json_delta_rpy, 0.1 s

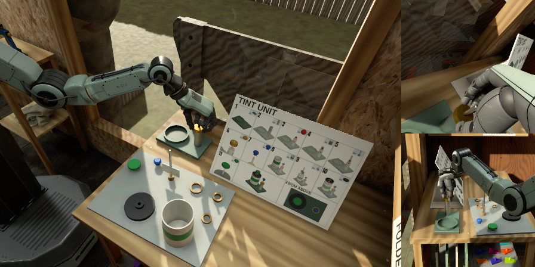R 744 362 119, 1 -1 -100, 93 36 1, 29, tips 19 30 149, 31 79 150, 7 77 149, -14 52 68. Camera 1011 -292 770, -26 67 -70, 91 41 5

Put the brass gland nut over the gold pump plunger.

{"arm": {"position": {"x": -0.2, "y": 0.4, "z": -0.5}, "grip": 0.12, "thumb": {"thumb_x": -0.7, "thumb_y": -5.4, "thumb_z": 1.1}, "index": {"index_x": 0.7, "index_y": 2.7, "index_z": 0.2}, "middle": {"middle_x": 0.1, "middle_y": 2.7, "middle_z": 0.5}}}
